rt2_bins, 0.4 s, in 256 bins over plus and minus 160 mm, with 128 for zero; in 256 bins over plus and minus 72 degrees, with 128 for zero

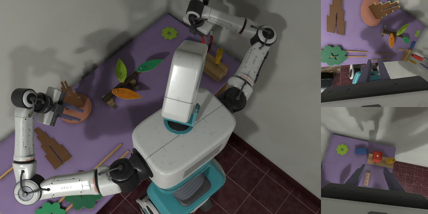R 429 -439 256, 6 -32 -95, -97 -22 1, 70. L 384 241 312, -10 -50 -86, 52 -76 39, 24. Base. Camera -269 353 1422, 38 -31 -87, -60 -80 2

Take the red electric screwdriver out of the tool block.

0 126 118 122 127 126 123 115 128 128 128 128 128 128 208 128 128 128
